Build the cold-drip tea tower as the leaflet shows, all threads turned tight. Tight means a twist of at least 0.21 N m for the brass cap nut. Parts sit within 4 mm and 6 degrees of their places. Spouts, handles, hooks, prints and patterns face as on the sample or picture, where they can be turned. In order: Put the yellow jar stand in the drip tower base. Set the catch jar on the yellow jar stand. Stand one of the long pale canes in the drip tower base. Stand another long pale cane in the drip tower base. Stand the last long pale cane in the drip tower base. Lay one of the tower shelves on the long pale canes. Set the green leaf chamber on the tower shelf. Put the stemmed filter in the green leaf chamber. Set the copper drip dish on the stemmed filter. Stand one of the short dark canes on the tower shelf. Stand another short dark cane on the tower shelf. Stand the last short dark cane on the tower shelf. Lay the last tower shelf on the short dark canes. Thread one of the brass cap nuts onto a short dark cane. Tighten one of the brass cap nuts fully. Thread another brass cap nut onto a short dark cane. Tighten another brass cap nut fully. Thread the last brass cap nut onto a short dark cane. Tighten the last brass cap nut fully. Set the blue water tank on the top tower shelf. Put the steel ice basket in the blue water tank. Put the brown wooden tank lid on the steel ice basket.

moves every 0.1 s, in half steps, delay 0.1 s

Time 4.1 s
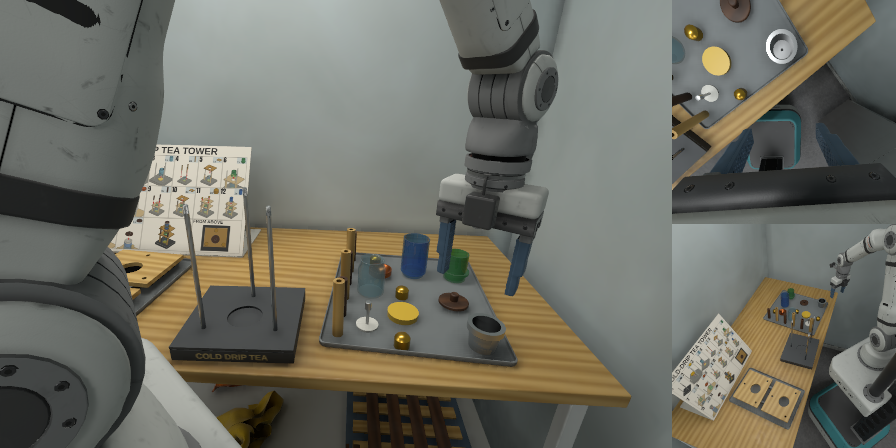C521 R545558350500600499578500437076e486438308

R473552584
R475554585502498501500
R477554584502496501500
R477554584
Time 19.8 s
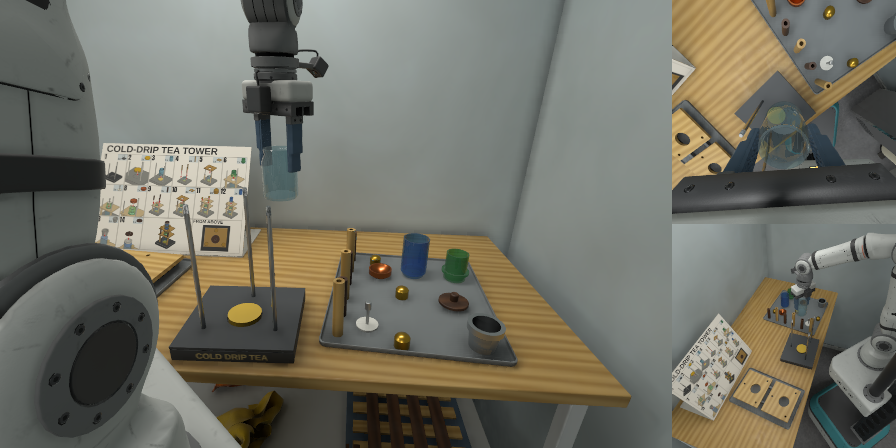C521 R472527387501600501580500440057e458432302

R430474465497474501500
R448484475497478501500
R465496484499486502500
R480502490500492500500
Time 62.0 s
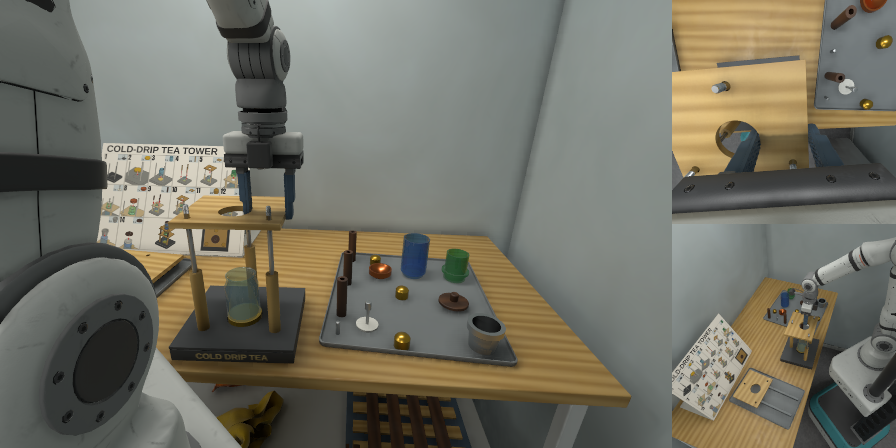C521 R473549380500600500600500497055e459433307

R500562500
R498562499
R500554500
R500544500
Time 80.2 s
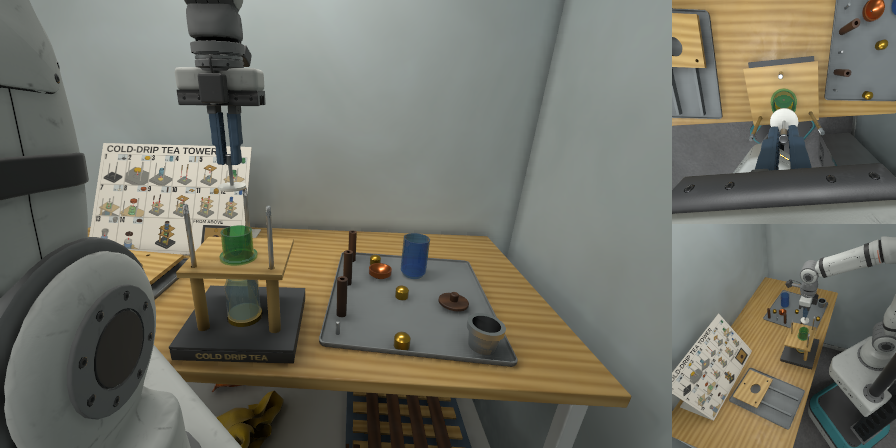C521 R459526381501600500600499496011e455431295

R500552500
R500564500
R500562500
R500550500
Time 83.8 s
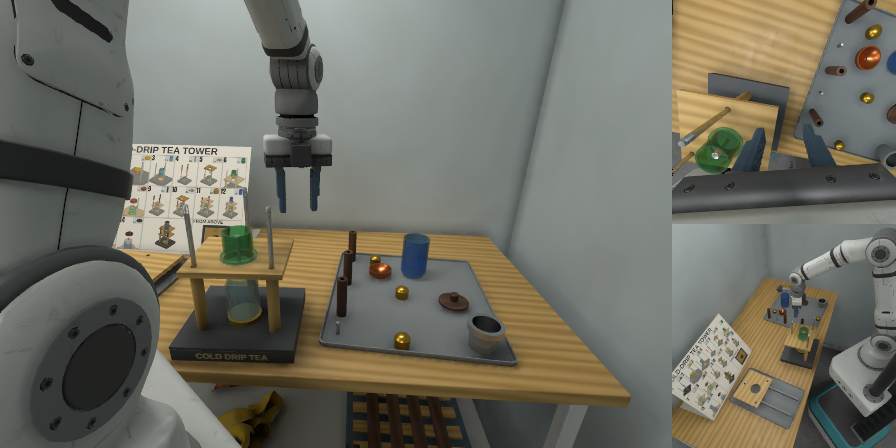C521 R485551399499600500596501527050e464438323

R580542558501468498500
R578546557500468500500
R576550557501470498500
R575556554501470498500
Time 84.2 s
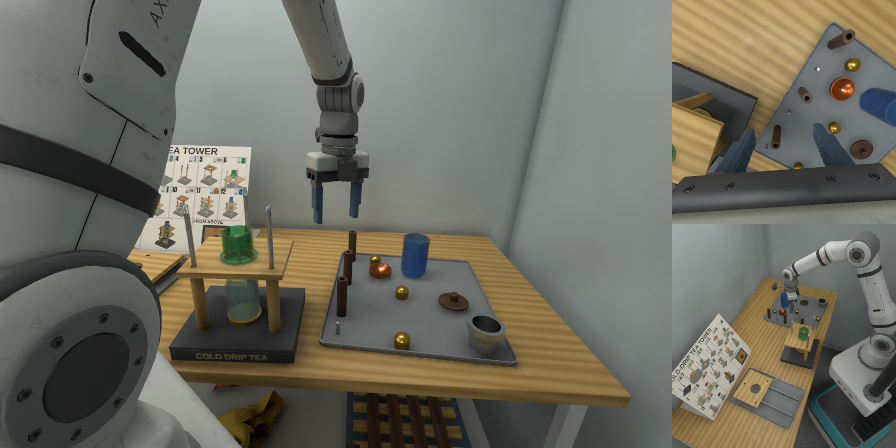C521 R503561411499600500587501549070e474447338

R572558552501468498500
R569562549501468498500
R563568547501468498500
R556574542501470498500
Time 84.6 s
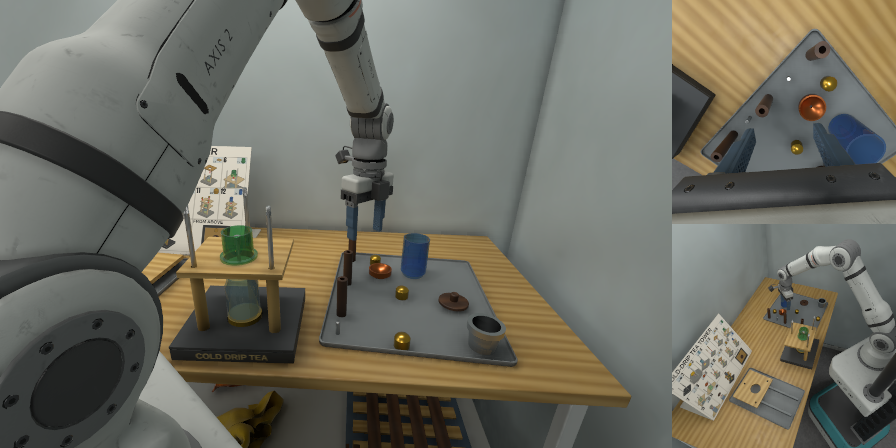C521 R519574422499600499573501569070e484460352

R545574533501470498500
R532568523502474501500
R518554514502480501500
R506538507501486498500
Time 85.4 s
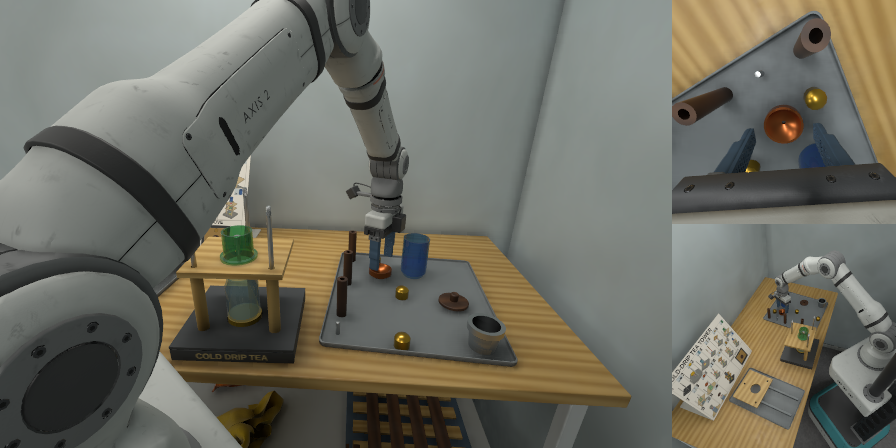C521 R528593429500600500553500585070e494478363

hold
hold
R497514501
R497528501
R500532500
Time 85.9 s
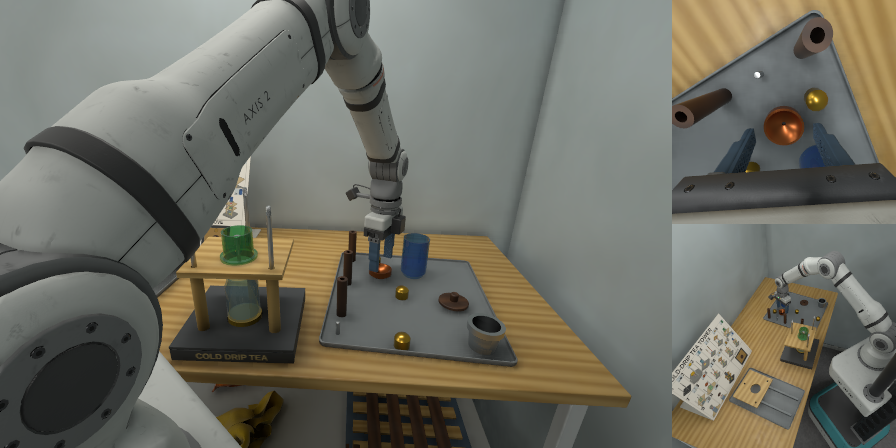C521 R528595429500600500553500585070e494478364

R500524500
R500512500
hold
hold
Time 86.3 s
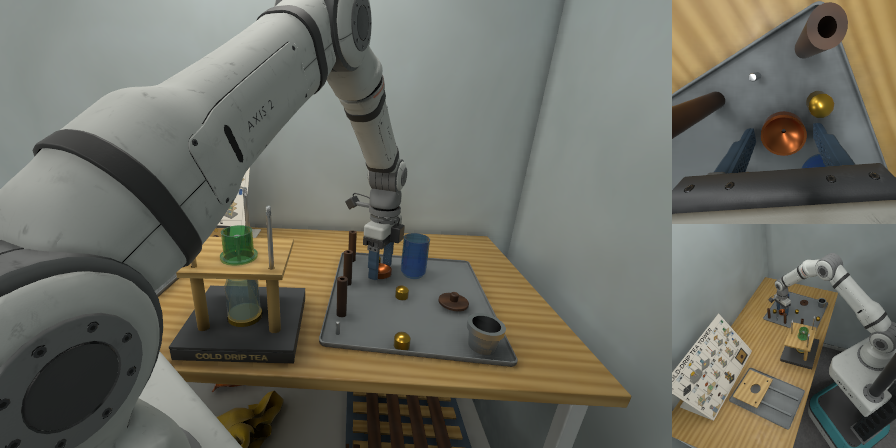C521 R528600429500600500553500585070e494482365

hold
R500500500500498500460
R500500500500498500460
R500500500500500500460
R499500497500500500460
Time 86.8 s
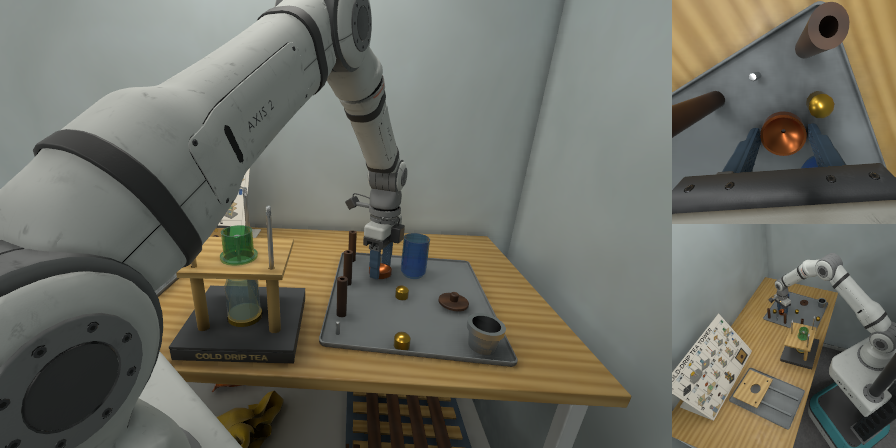C521 R528600429500600500552500585054e494482365

R500500500500500500490
R500500500500500500490
R500490500500500500490
R500474500
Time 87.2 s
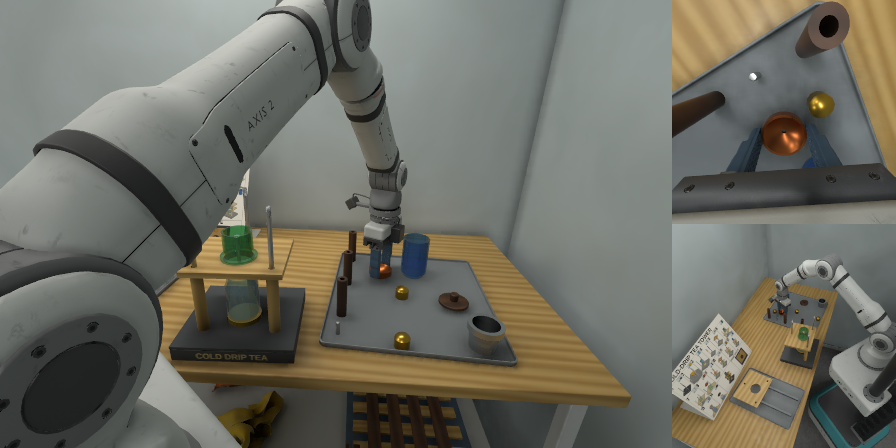C521 R528600429500600499552501585053e494482365

R495452496
R487428490500502500500
R475414481
R463410474500504500500
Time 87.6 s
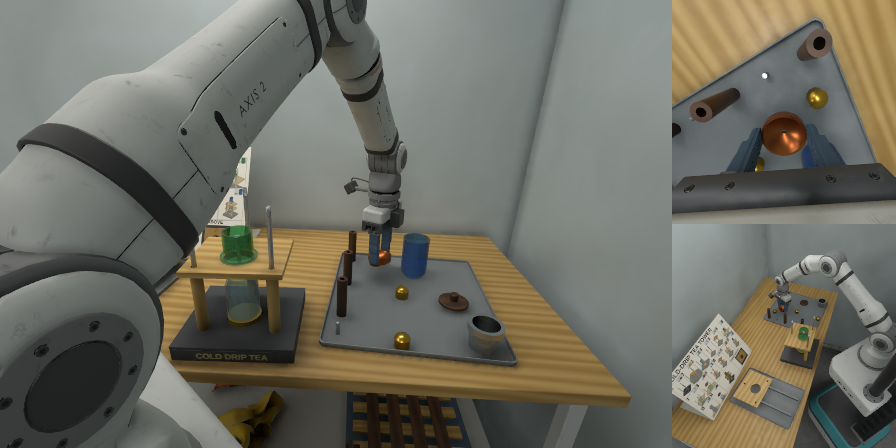C521 R526588427500600500553500585053e492475362

R453414466500504500500
R447420461500504500500
R440426456500506500500
R435430452
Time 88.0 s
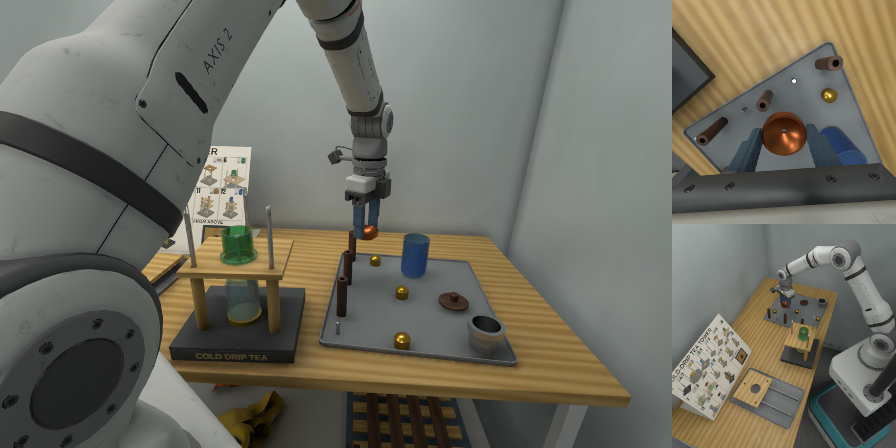C521 R514568419501600500556499583053e482456348

R433434452497504501500
R431438451497506501500
R430442450499506502500
R428444448500504500500
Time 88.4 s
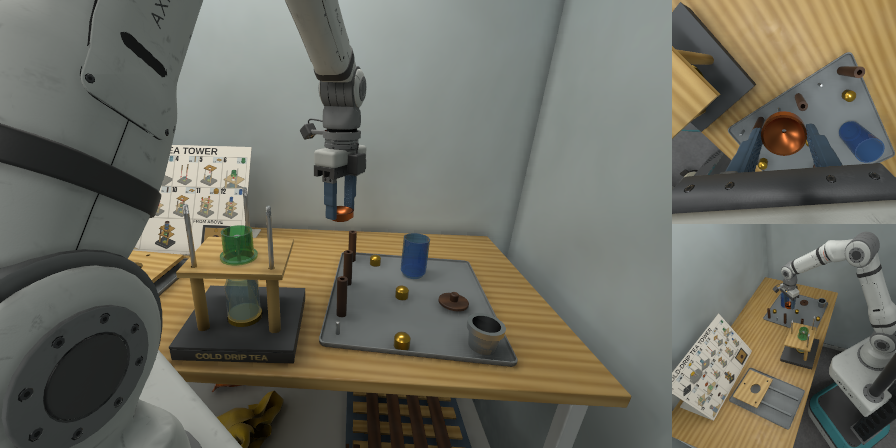C521 R501556410501600500559500581053e474447339

R427448447500504500500
R427450447499506502500
R425452446499506502500
R424456443497504501500
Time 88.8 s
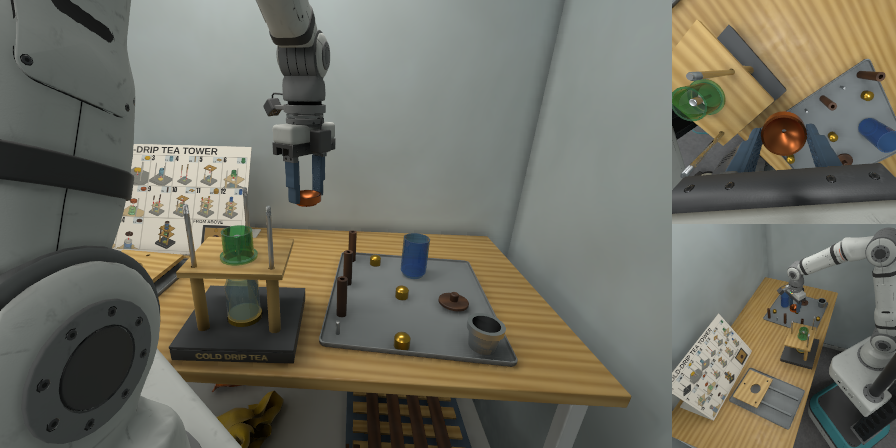C521 R485544398500600500562500578053e465438323

R423458445497504501500
R425462446499506502500
R431468451500506500500
R440476456500504500500
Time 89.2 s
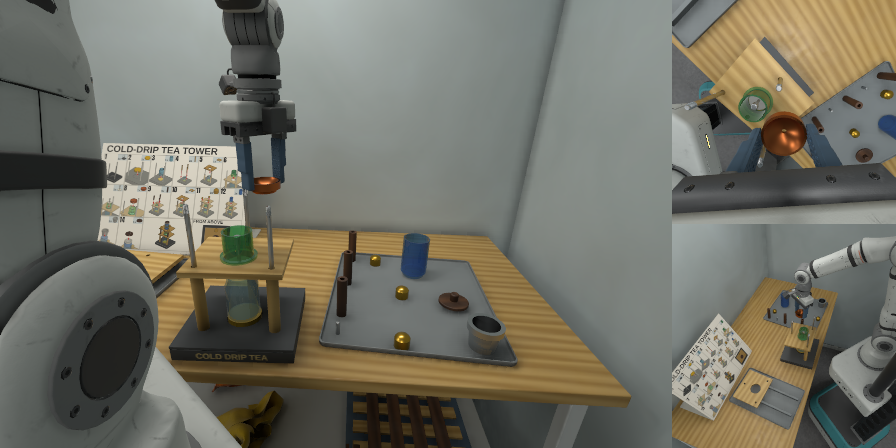C521 R468536387500600500565500576053e458433307

R454488469499502502500
R471498480499502502500
R484500491
hold
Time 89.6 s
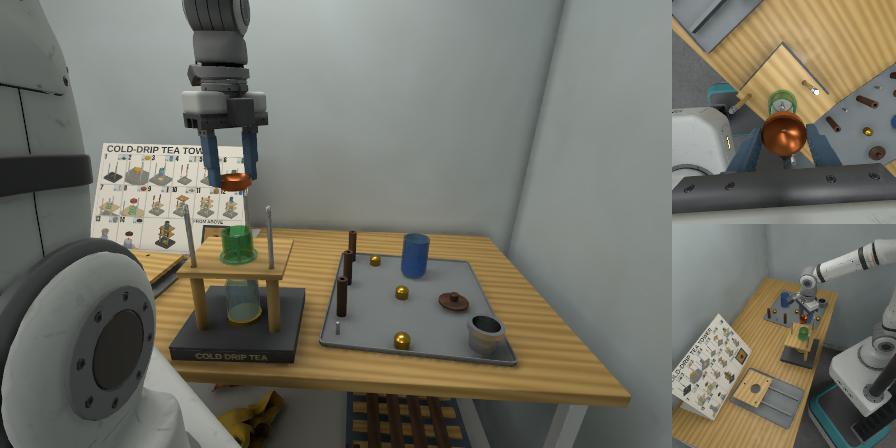C521 R460534381500600500566500575053e456431298

R498500499
hold
hold
R500516500
R502536501
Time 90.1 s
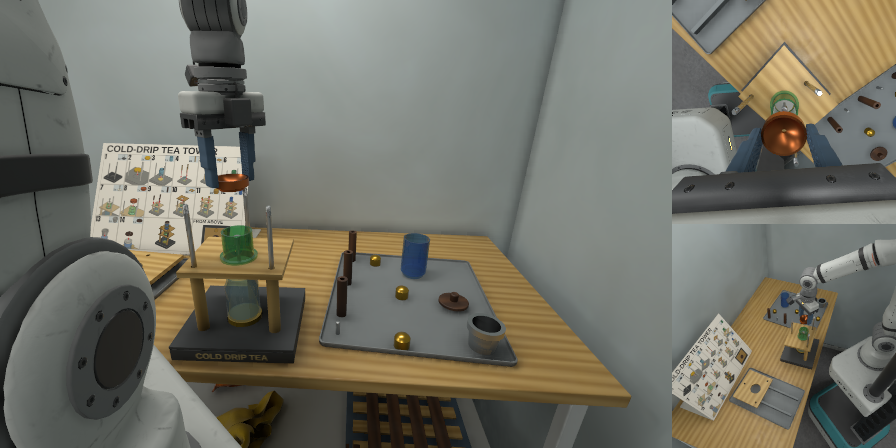C521 R459534380500600500567500575053e456431298

R502558501
R500568500
R501562498
R501546498
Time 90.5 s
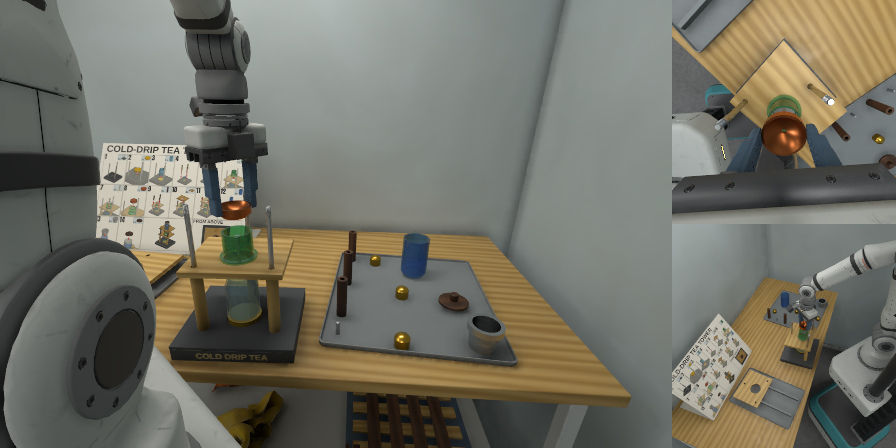C521 R459547380500600499566500575053e456432305

R500530500
R500520500
R500510500
hold
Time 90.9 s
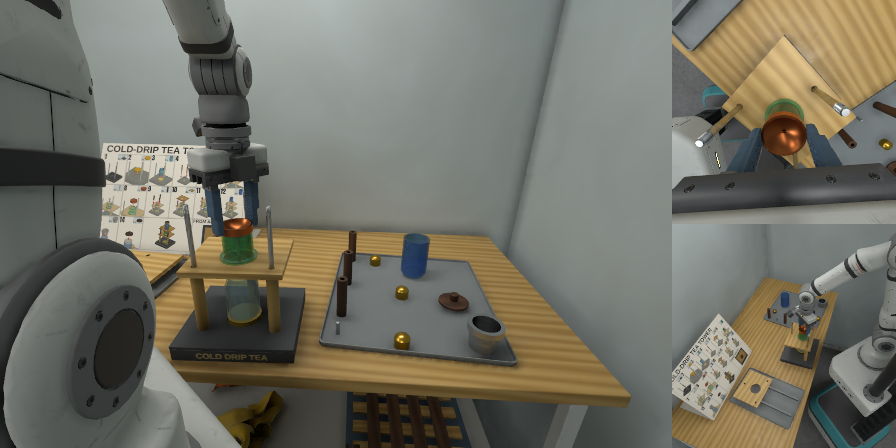C521 R459553380500600500566500575053e456433310

hold
R500502500500500500513
hold
hold
hold
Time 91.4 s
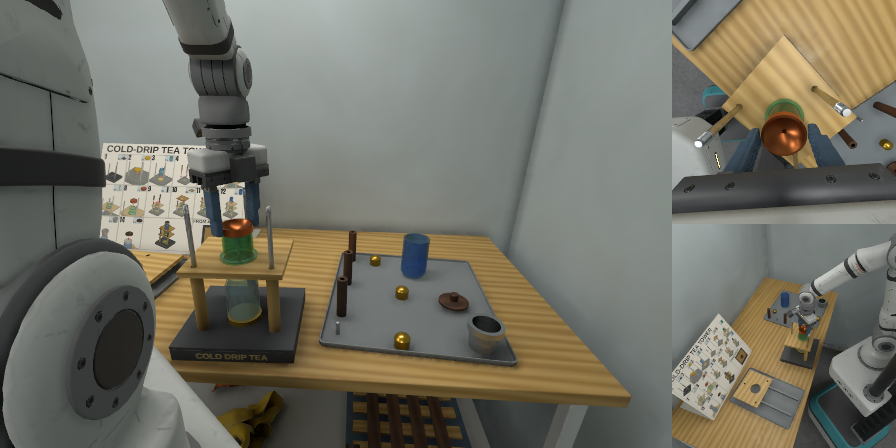C521 R459553380500600500566500575062e456433310

hold
hold
R500490500
R500476500
R512470503500502500500
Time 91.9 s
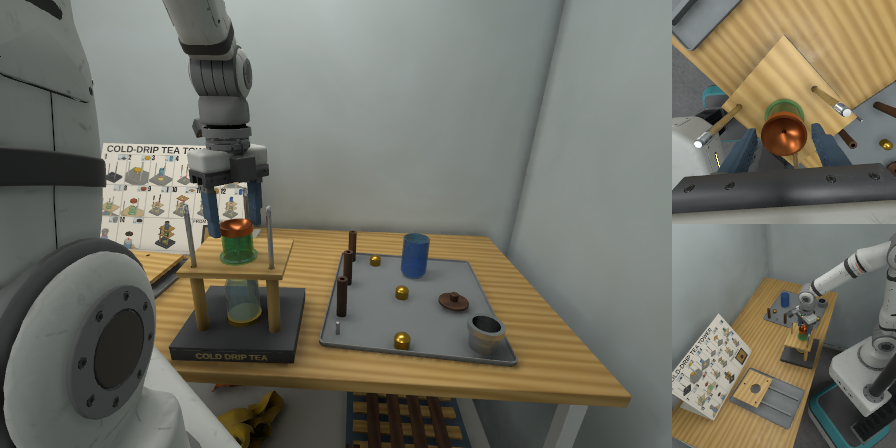C521 R459553380500600500566500575066e456433309

R534472507500506500500
R561484516500510500470
R582498520500512500500
R595514521500514500500
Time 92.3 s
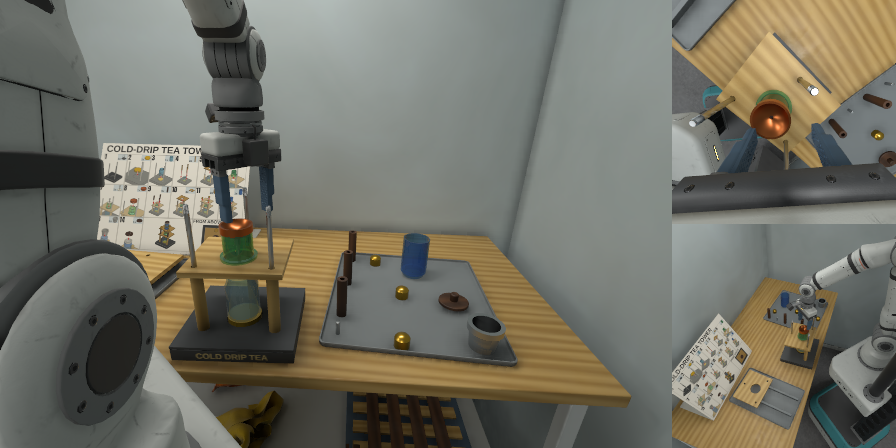C521 R469547382500600500570500571058e459433309

R599526522500516500500
R594540523499516497500
R591552521499516497500
R581564519501516498500
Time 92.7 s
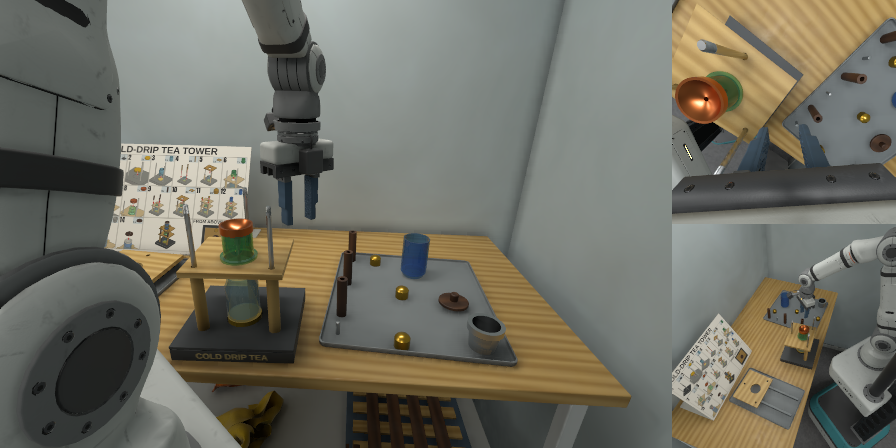C521 R487553386499600499577501564036e465436317

R568574514501516498500
R549574511501516498500
R531570508501514498500
R516556504500512500500
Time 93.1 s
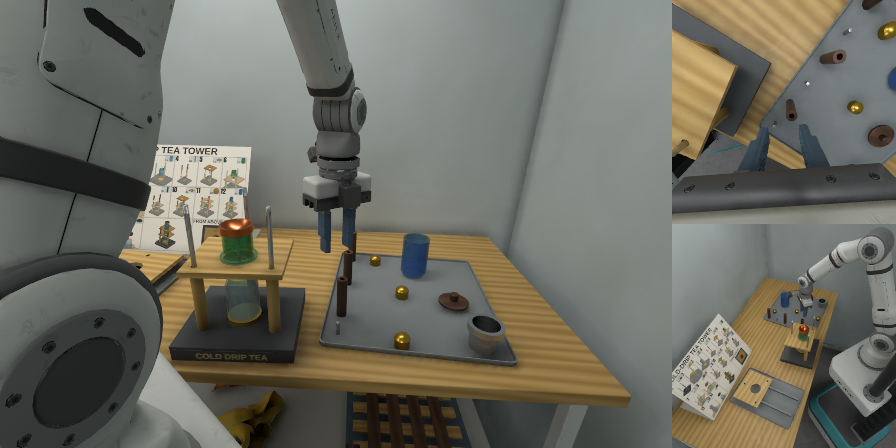C521 R502568390500600499584501554036e474442330

R506538500500510500500
R502520501
hold
hold
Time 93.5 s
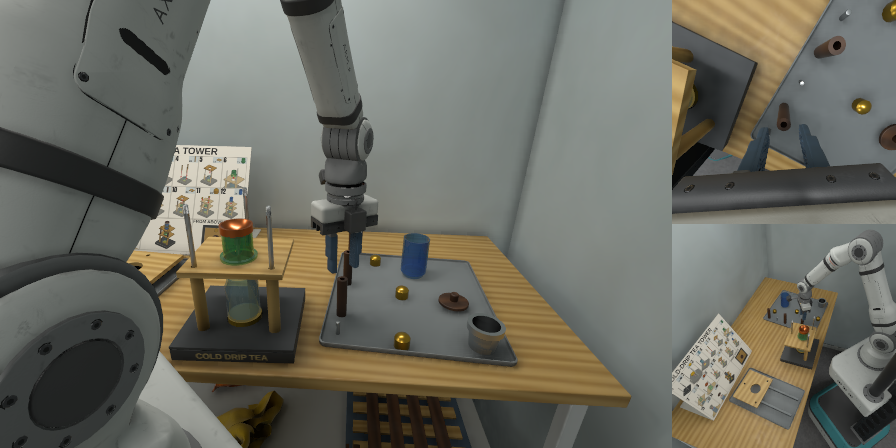C521 R504577390500600499588501548036e478447336

hold
R498514499502502501500
R498530499
R500542500
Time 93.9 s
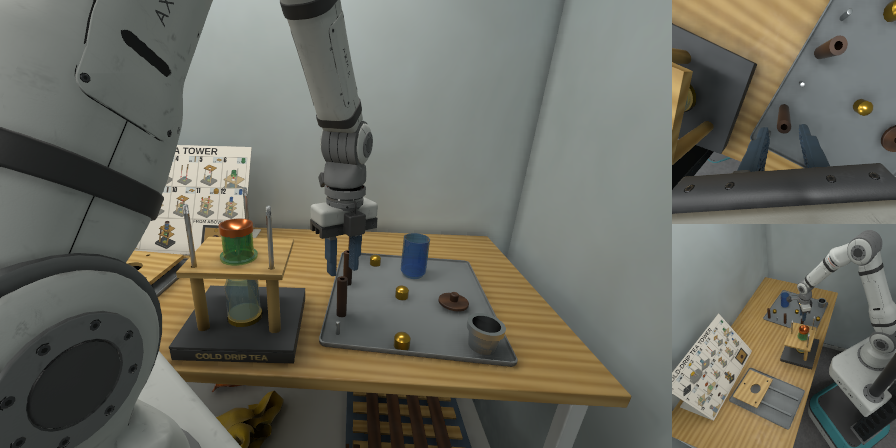C521 R504579390500600500588500547036e478447337

R500542500
R500536500501500498500
R500526500
R500514500
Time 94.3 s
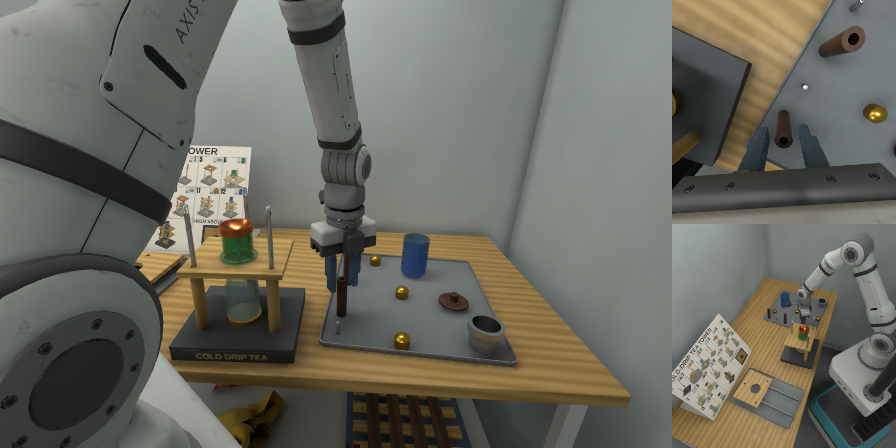C521 R504587390500600500588500547036e481451342

R500504500
hold
hold
R500500500500500500464
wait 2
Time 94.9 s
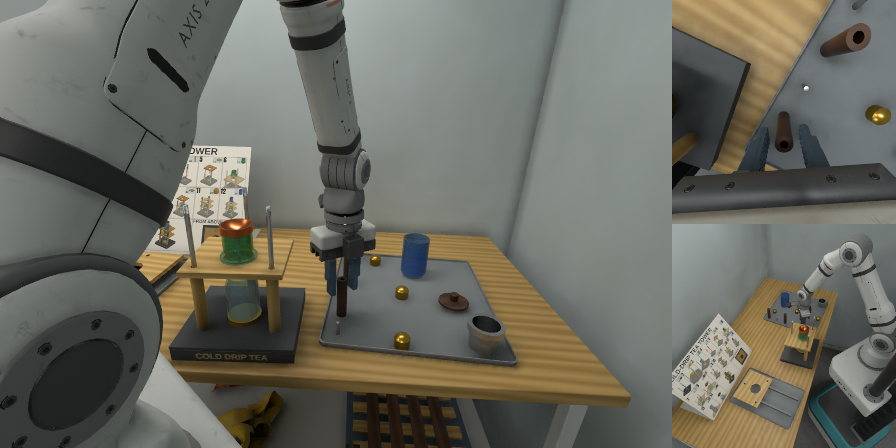C521 R504588390500600500588500547036e481452343

hold
hold
hold
R500490500
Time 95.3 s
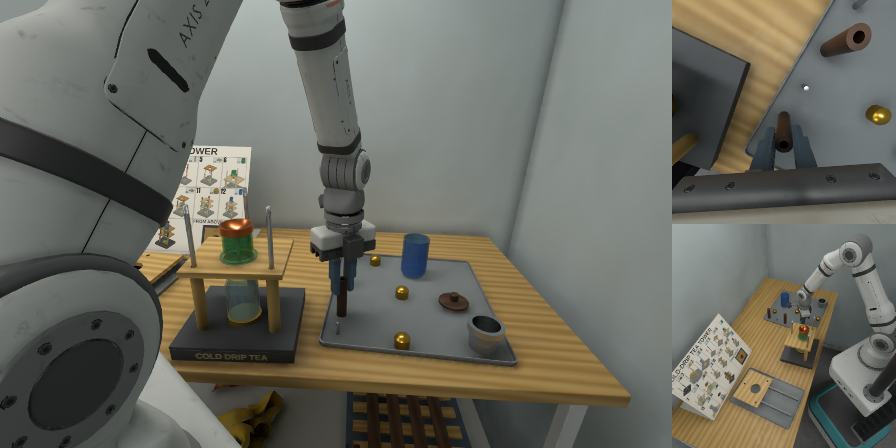C521 R504588390500600500588500547019e481452343

R500476500
R500464500
R498456499
R498442499
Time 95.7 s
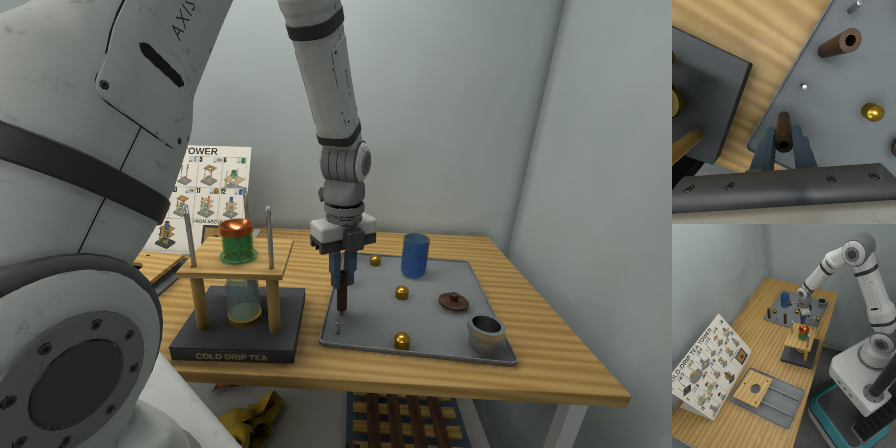C521 R504584390500600500588500547019e480450341

R499426497
R495414496
R489406491499504502500
R481404488499506502500
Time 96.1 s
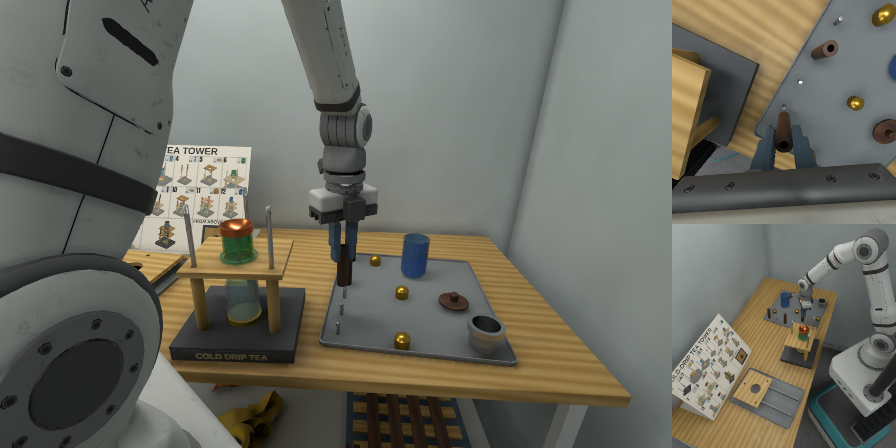C521 R503569390500600500588499547019e475443331

R474404483500506500500
R466408478498508499500
R459412473498508499500
R454418469499506502500
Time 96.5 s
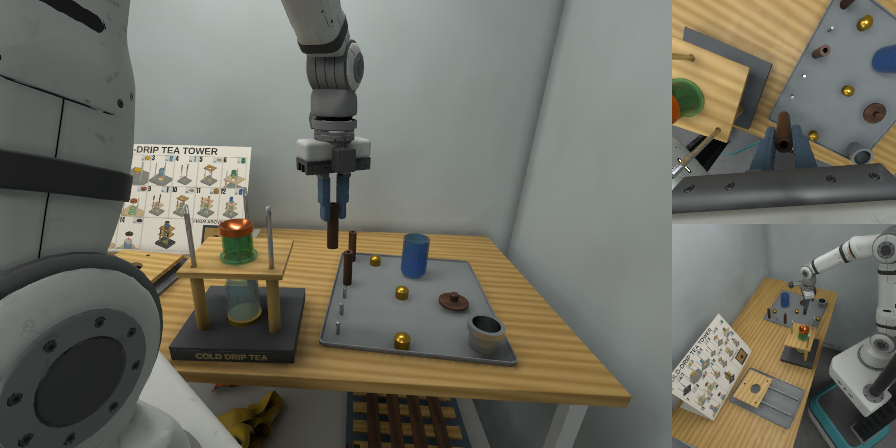C521 R498548386500600500591500542019e467436316

R450422465499506502500
R444428462500508500500
R443434460500508500500
R446446463499508502500
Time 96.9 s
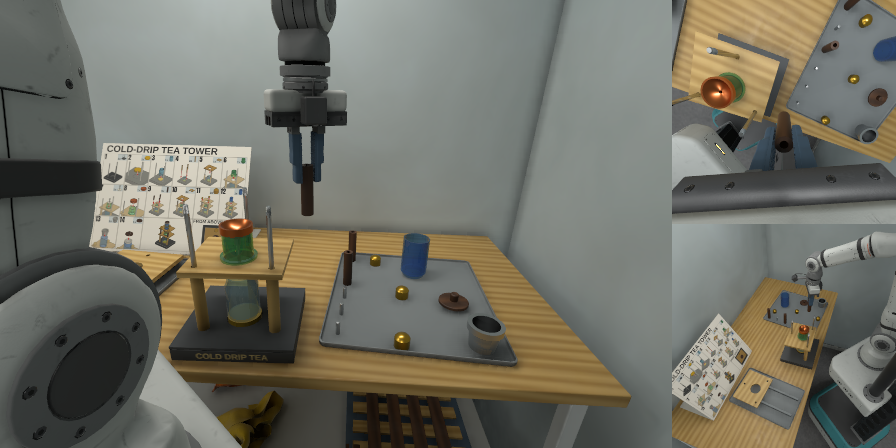C521 R487531379501600500593499537019e459432299

R453460468499508502500
R462478476
R474492483499504502500
R487500490
